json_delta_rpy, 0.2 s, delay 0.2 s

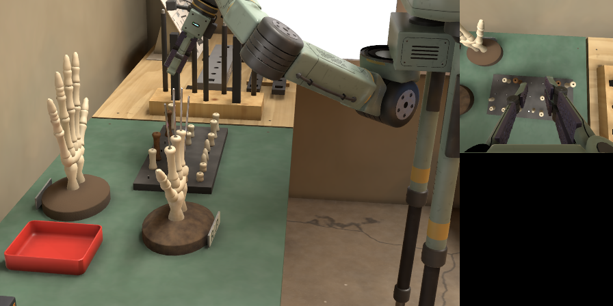R 728 -84 1035, 46 9 -88, 11 -99 -5, 31. Base. Camera 386 1456 1491, 12 -91 -40, -99 -14 1

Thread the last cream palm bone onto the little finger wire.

{"arm": {"position": {"x": 9.8, "y": -36.0, "z": -26.9}, "rotation": {"roll": -0.9, "pitch": -0.2, "yaw": 3.0}}}
